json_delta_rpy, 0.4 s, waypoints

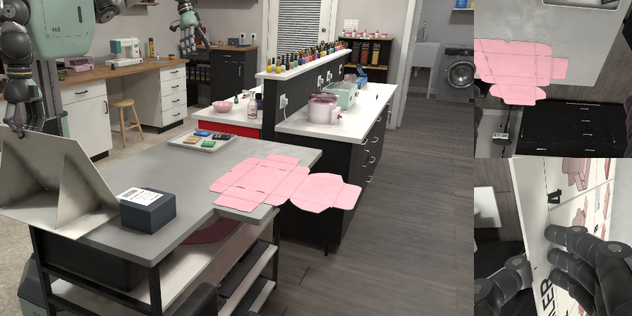R 410 -429 259, 0 -7 -100, -1 100 -7, 2, tips 0 -17 145, 23 2 145, 0 2 145, -23 2 145. L 524 298 426, 38 0 -92, 0 100 0, 126, tips 0 76 145, 23 -74 147, 0 -74 147, -23 -74 147. Base. Camera 1394 -1099 588, -42 84 -36, 89 45 1

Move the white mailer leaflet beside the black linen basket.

{"right": {"position": {"x": -0.5, "y": -12.8, "z": -9.0}, "rotation": {"roll": -1.9, "pitch": 0.2, "yaw": 0.1}, "grip": 0.00, "thumb": {"thumb_x": 0.0, "thumb_y": 21.4, "thumb_z": -10.4}, "index": {"index_x": 0.0, "index_y": -9.7, "index_z": -4.8}, "middle": {"middle_x": 0.0, "middle_y": -8.8, "middle_z": -4.1}, "ring": {"ring_x": 0.0, "ring_y": -9.0, "ring_z": -4.0}}, "left": {"position": {"x": 0.1, "y": 0.0, "z": 0.1}}, "base": {"forward": 0.0, "left": 0.1, "turn_left": 0.0}}
